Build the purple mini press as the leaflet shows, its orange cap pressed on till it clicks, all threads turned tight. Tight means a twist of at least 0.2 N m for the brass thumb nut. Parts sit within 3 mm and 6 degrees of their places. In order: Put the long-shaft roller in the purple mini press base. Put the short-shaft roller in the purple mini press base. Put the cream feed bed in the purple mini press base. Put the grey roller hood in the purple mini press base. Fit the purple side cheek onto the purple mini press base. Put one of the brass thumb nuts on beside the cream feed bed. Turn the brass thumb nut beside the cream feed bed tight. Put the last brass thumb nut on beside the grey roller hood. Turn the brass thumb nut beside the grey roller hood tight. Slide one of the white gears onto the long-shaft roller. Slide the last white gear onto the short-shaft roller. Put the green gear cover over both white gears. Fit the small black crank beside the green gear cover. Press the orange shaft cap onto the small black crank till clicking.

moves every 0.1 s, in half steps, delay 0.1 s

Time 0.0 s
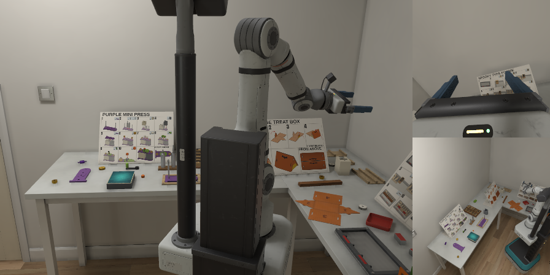C518 R639557543598507517515524404110e530502474

hold
B503500502
B510500506
B519500513
B528501521
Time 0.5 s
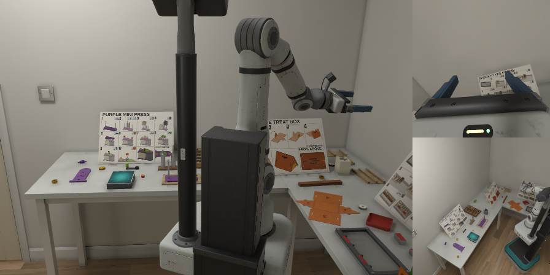C518 R640557549598507518516524404110e531502478

B537501529
R500500503 B544501535
B549501539
B551502544
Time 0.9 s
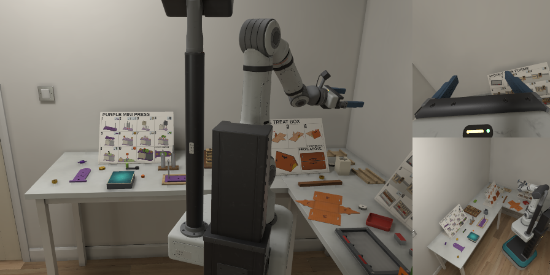C518 R640557571597507524522524405110e536502494

B551502545
R499500501 B548503544
B544503541
B538504535
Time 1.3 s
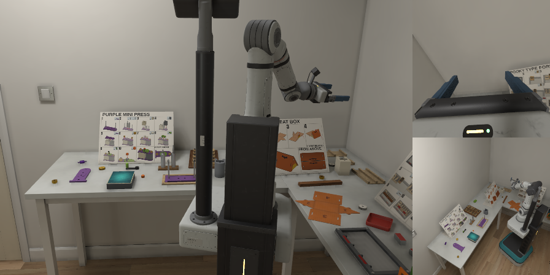C518 R637557600594507532530524408110e540502514

B530504528
B520504518
R502500496 B509505506
R502498493
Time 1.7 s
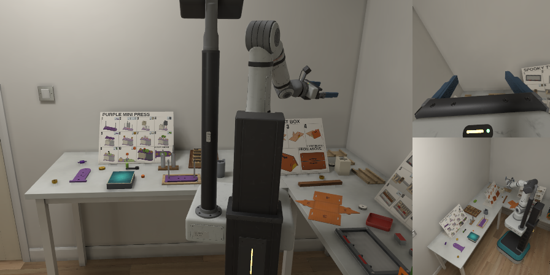C518 R633558614592507538535524410110e542502523

hold
hold
hold
hold
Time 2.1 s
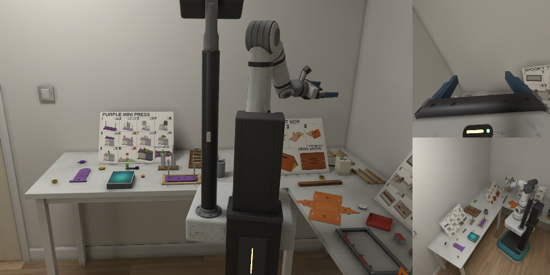C518 R634557614592507538535524410110e542502523

hold
hold
B500500500
R500508500e500508500
R500522500e500522500
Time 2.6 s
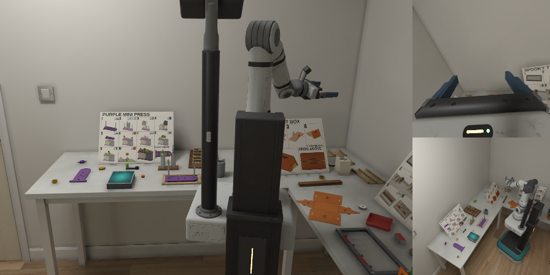C518 R634557614592506538535524410110e542503523

R500540500e501536501
R500550500e501544504
R500554500e503546506
R500548500e501544501
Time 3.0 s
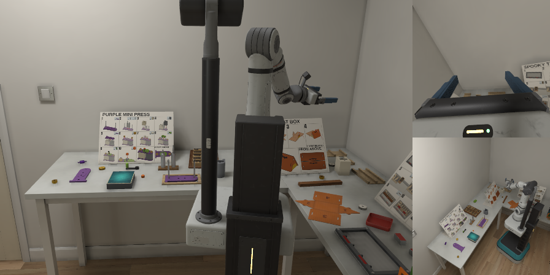C518 R634566614592507538535524410110e542511524

R500538500e497544497
R500524500e496538493
hold
hold
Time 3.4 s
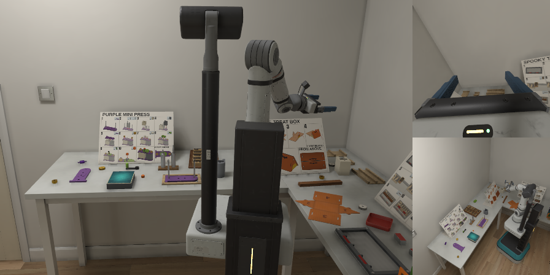C518 R634573614592507538535524410110e542518523

hold
hold
R500500500
R491502503499498501460
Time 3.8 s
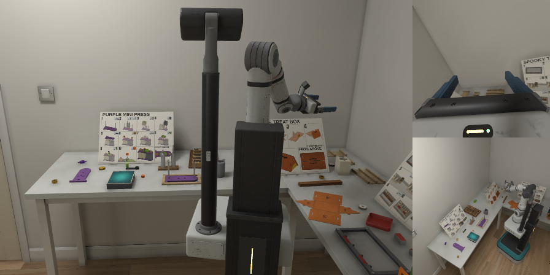C518 R634573614592507538535524410110e542518523

R474510508496492504460
R450518514490486507460
R427526519481482507500
R406534526471478508460
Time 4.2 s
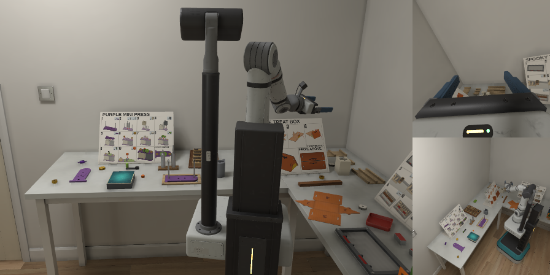C518 R624576616589513544542519411091e540518519

R389542531466472510465
R376546532464470512500
R372548533467470515500
R370548534473472518500
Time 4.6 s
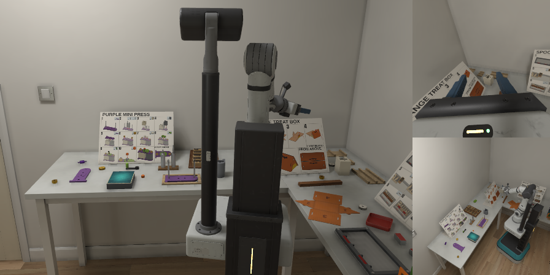C518 R600585622577531555558502418056e541519511

R370546534480472519500
R370544534484472518500
R372546533485474517500
R370546534484474515500
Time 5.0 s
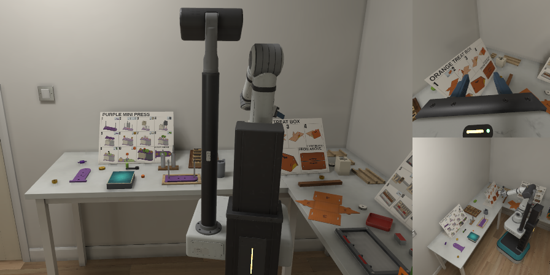C518 R576593628564545562570500429056e545519513

R370544534485474514500
R370544534487474512500
R372546536488474511500
R373546537488474508500
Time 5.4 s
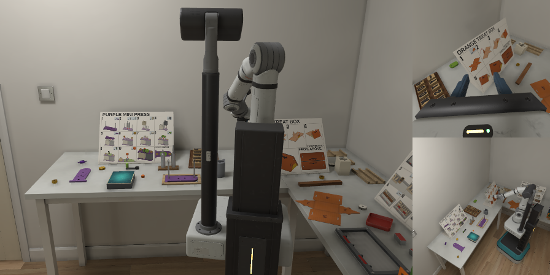C518 R550603635548557567582500442056e544518523

R374548536490472507500
R374546536493472504500
R374548539496474504500
R376548540497474503500
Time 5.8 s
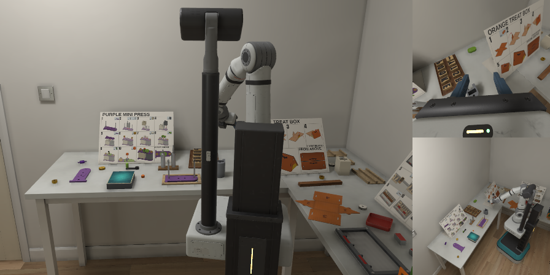C518 R524612642533562571591499458056e537519537

R374546542497472503500
R374544542499472501500
R373542540499472501500
R373542540499472501500
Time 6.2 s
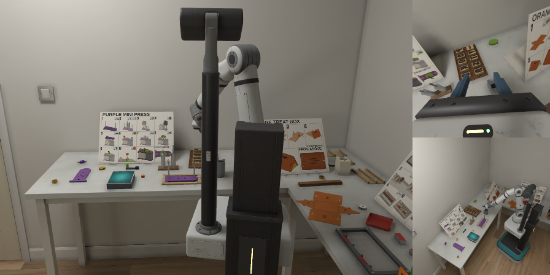C518 R498622650519564575597499476056e525523551

R374540542500472503500
R379540540501474501500
R384540538501476501500
R401538532501478501500
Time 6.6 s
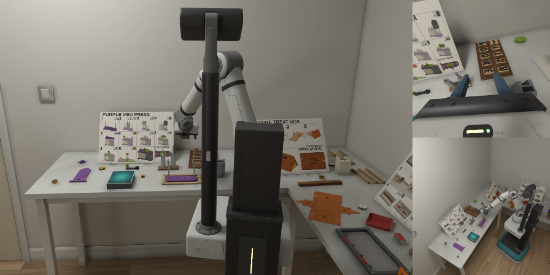C518 R472630658505564576600500494056e512530562

R424536525500482500500
R450530517500488500500
R471524510
R489516505500496503500
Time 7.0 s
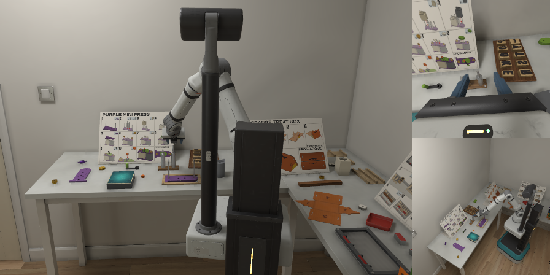C518 R458637663497564576600499505056e505536568

R496508501
R500502500500500500500
hold
hold
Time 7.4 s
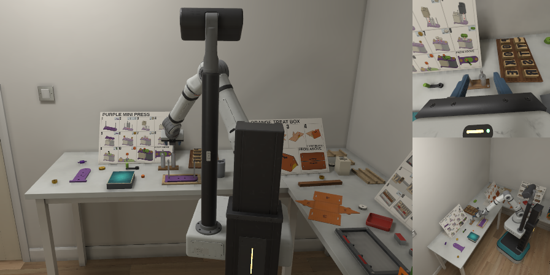C518 R457639663495564576600500506056e504536568

hold
R500508508
R499518517
R501536527
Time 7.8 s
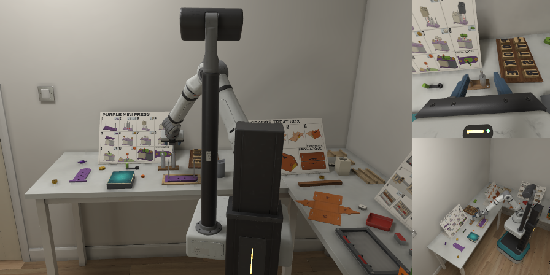C518 R457641665496564576600500506056e504537570

R499548531
R499558531
R498558527
R499550520
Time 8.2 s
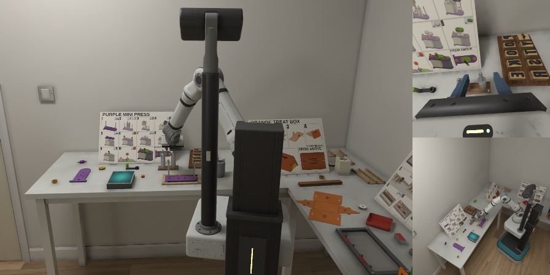C518 R457653672496565576600500506056e499545578

R501540513
R500526508
R498516504
R499508501
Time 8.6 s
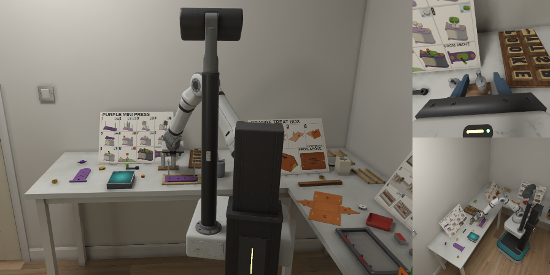C518 R457658673495564576600500506056e497549581

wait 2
R501500499500500500460
R500500500500500500460
R500498500500500500460
hold
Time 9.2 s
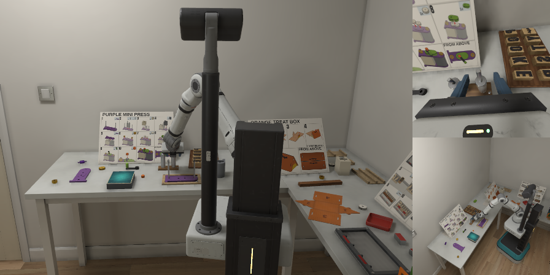C518 R457658673495564576600500506047e497549582

R500500500500500500460
R500500500500500500462
hold
hold
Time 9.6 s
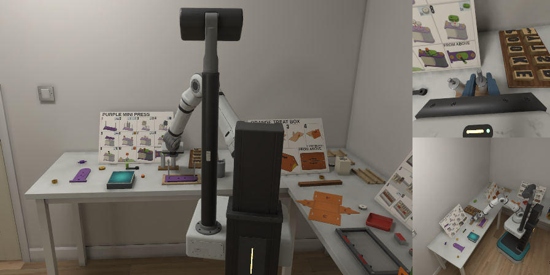C518 R457658673495564576600500506023e497549582

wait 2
R501482499
R502466496
R503448483
R510444463
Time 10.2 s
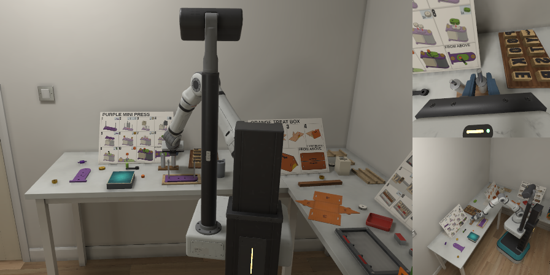C518 R457654673495565576600500506023e499545579

R518454431
R528470405
R530476398
R527478406
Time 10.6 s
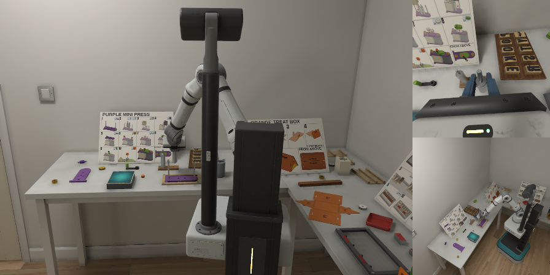C518 R461646657495564576600500506023e505535567

R522486424
R516496444
R509506469
R505514487
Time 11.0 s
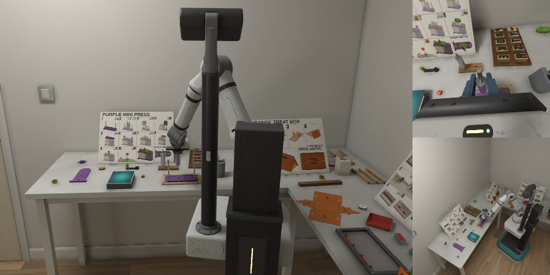C518 R465644643495564576600500506023e508531559

hold
hold
R500498497
hold
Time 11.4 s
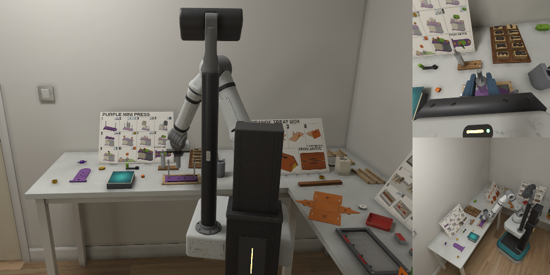C518 R466646642495564576600500506023e507531560

hold
hold
R500506492
R502516482
R502532476
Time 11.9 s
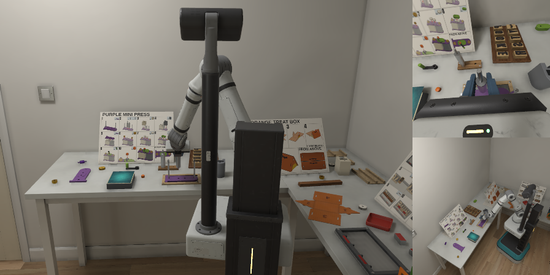C518 R465647641495564576600500506023e506532560

R501540477
R500538486
R500528492
R500514497
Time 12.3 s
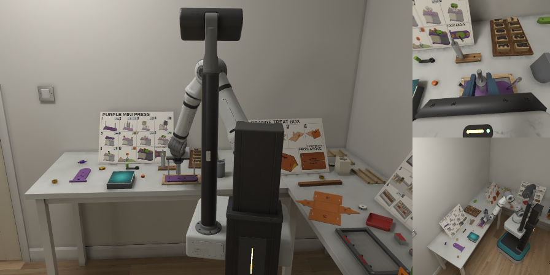C518 R466654637495564576600500506023e501535563

R500506500
R500502500
hold
hold
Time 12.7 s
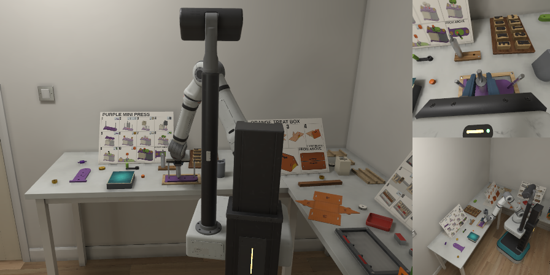C518 R466656637495564576600500506023e500536563

hold
hold
R500502500
R500504500
R500504500
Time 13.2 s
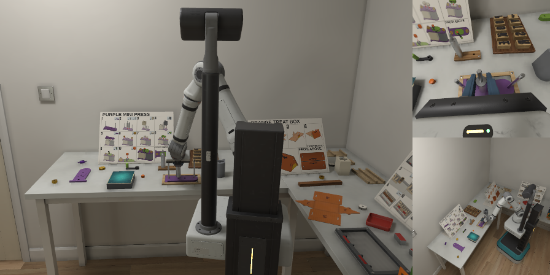C518 R466657637495564576600500506023e500536564

R501504499
R501504499
R501508499
R500508500
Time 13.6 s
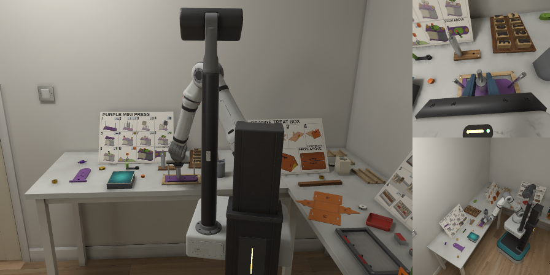C518 R466658637495564576600500506023e499537564

R500506500
R500498500
hold
hold
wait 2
